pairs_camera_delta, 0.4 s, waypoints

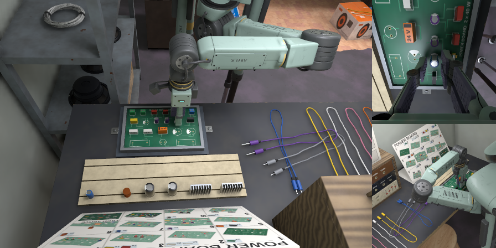R -24 -24 816, -8 59 80, -7 -81 59, 25. Base. Camera 694, 6 -59 -81

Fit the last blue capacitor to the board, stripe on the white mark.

position x=-7 y=-5 z=-22 rotation rx=+0.0 ry=-0.1 rz=+0.0 | base forward=-1 left=+0 turn_left=+0.0
